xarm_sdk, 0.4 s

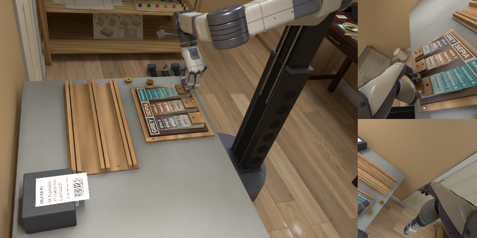R 520 -115 358, 0 0 -100, 100 0 0, 96, tips 15 -12 123, 21 106 124, 4 106 125, -13 107 122, -28 104 102. L 380 79 48, 0 -1 -100, 22 -97 1, 18, tips 16 -29 124, 24 -61 125, 6 -63 125, -10 -43 55, -22 -42 51. Camera 799 936 731, -33 -67 -67, -94 29 17
right.set_servo_cartesian([520.2, -114.5, 358.1, -180.0, 0.0, 90.0])
right.set_gripper_position(850)
right.move_thumb(14.9, -12.0, 123.1)
right.move_index(21.1, 105.6, 124.2)
right.move_middle(3.9, 106.3, 125.3)
right.move_ring(-12.5, 106.7, 121.6)
right.move_little(-28.1, 104.4, 102.2)
left.set_servo_cartesian([379.8, 79.5, 48.3, 179.7, -0.1, 13.0])
left.set_gripper_position(159)
left.move_thumb(16.0, -29.1, 124.0)
left.move_index(24.4, -61.4, 125.3)
left.move_middle(5.7, -62.8, 125.1)
left.move_ring(-10.1, -43.3, 55.4)
left.move_little(-22.2, -41.6, 50.7)

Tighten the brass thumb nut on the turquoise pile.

right.set_servo_cartesian([519.7, -114.5, 358.3, -180.0, 0.0, 90.0])
left.set_servo_cartesian([379.0, 78.9, 48.7, 180.0, 0.0, 29.9])
left.set_gripper_position(229)
left.move_thumb(15.8, -24.4, 124.1)
left.move_index(24.4, -66.2, 125.3)
left.move_middle(5.8, -67.6, 125.2)
left.move_ring(-10.2, -43.5, 55.3)
left.move_little(-21.8, -41.6, 50.6)
